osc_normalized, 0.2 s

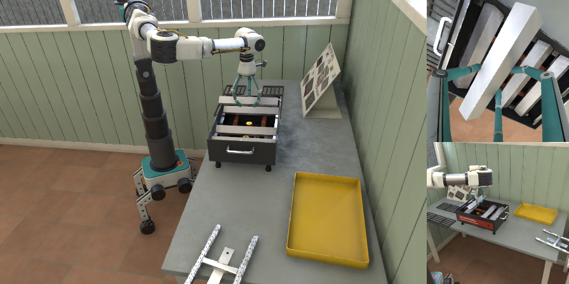R 407 -494 206, 0 0 -100, -48 -87 -1, 67, tips 0 -47 199, 30 20 199, -31 20 199. Base. Camera -56 -1719 908, 19 80 -57, 96 -28 -9

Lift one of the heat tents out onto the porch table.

[0.138, 0.297, 0.040, 0.000, 0.000, 0.000, 0.41, 0.000, 0.000, 0.000, 0.000, 0.000, 0.000, 0.000, 0.000, 0.000, 0.000, 0.000, 0.000]
